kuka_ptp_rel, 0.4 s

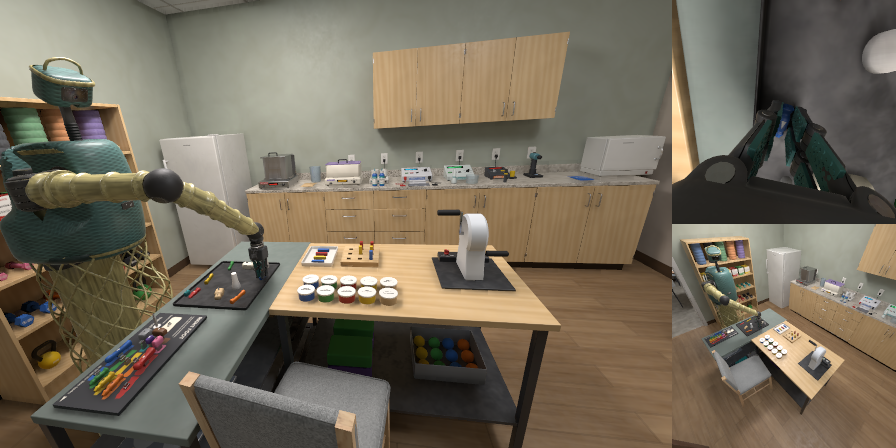R joints 93 3 50 84 99 51 -4, 711 139 24, 0 0 -100, -99 16 0, 16. Torso joints 762. Base. Camera 1313 -1060 712, -16 93 -33, 99 15 -6

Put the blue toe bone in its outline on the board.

PTP_REL {A1 -0.11, A2 -0.20, A3 0.06, A4 -0.23, A5 0.04, A6 0.07, A7 0.00}
GRIP(26.8)
